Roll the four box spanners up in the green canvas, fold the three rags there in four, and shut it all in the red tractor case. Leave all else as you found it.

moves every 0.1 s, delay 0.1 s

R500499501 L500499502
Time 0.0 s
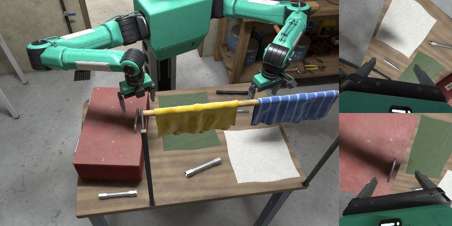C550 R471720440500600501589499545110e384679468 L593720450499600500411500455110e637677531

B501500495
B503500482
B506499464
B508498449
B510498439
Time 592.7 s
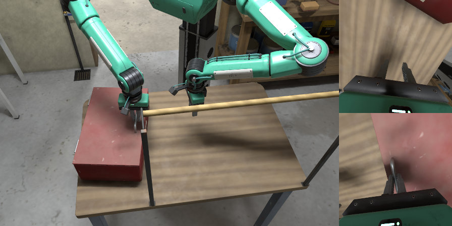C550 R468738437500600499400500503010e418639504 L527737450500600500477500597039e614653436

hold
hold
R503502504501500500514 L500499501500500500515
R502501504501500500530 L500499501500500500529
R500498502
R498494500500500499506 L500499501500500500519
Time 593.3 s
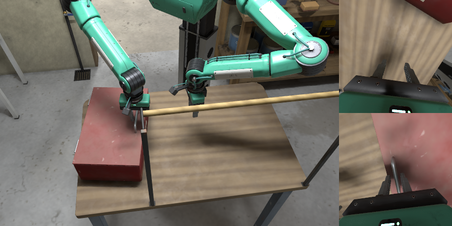C550 R469738437500600500400500503039e419639503 L527737450500600500477500597062e614653436

R498493501
R498491502500500500513 L499499502500500500514
R499485503
R498478504500500500515 L500499502500500500514
R494473508
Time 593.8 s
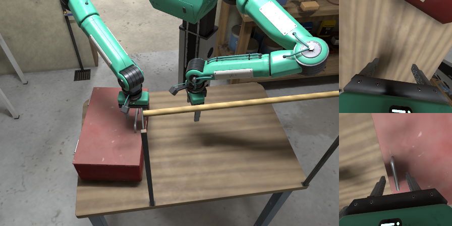C550 R468734437500600500400500503058e417637504 L527737450500600500477500597095e614653436

R490471514500500500512e486478509
R485470520e481473514
R480470525500500500511
R478470528
R477471529500500500509 L500498501
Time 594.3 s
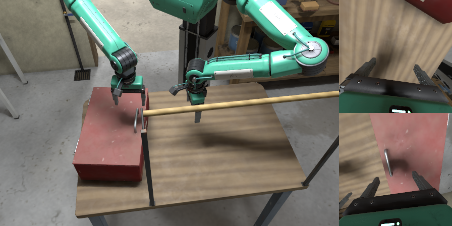C550 R462719445500600500400500503096e408624510 L527737450500600500477499597109e614653436

R478472528
R481475526501500500505
R485480520
R490486514
R494493508
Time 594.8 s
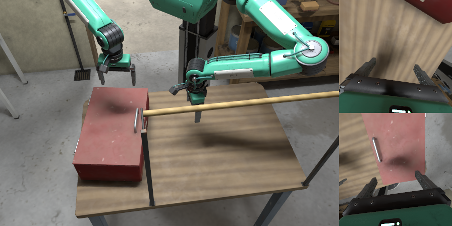C550 R451706458500600500400500503110e396613523 L527737450500600500477500597109e614653436

R498498504
hold
hold
hold
hold
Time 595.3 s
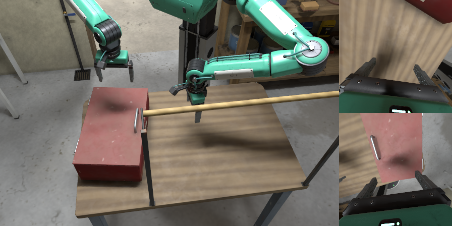C550 R450704459500600500400500503110e394612524 L527737450500600500477499597109e614653436

R499499501 L499499503
hold
hold
hold
hold
hold
